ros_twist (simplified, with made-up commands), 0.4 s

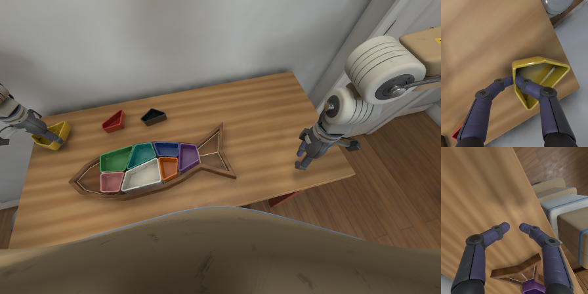R 292 -234 959, 0 0 -100, -94 35 0, 16, tips 0 -16 146, 0 16 147. L 387 578 899, 4 9 -99, 37 92 10, 0, tips 0 7 145, 0 -7 146. Base. Head 0 63. Camera 80 2 1449, 45 0 -89, 0 -100 0

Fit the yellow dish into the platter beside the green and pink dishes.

right_twist: {linear: {x: 0.000, y: 0.000, z: 0.000}, angular: {x: 0.00, y: 0.00, z: 0.00}}
right_gripper: {position: 0.016}
right_thumb: {thumb_x: 0.000, thumb_y: 0.000, thumb_z: 0.000}
right_index: {index_x: 0.000, index_y: 0.000, index_z: 0.000}
left_twist: {linear: {x: -0.030, y: -0.027, z: 0.129}, angular: {x: 0.01, y: 0.00, z: -0.33}}
left_gripper: {position: 0.000}
left_thumb: {thumb_x: 0.000, thumb_y: 0.000, thumb_z: 0.000}
left_index: {index_x: 0.000, index_y: 0.000, index_z: 0.000}
cmd_vel: {linear: {x: 0.000, y: 0.000}, angular: {z: 0.000}}
head: {pan: 0.00, tilt: 0.00}
